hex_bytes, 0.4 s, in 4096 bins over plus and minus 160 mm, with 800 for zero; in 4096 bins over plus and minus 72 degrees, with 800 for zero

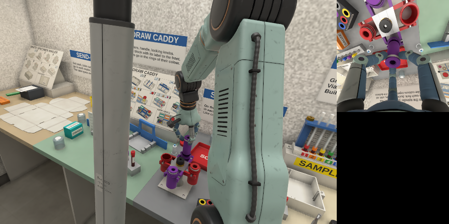R 116 430 634, 14 99 5, -20 -3 98, 29, tips 0 -22 146, 19 12 146, -20 11 146. Base. Camera 1474, 4 44 90, 100 -8 0

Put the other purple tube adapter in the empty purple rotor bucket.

8107FD8707FD805801E5B800800800800800800806810800800800800
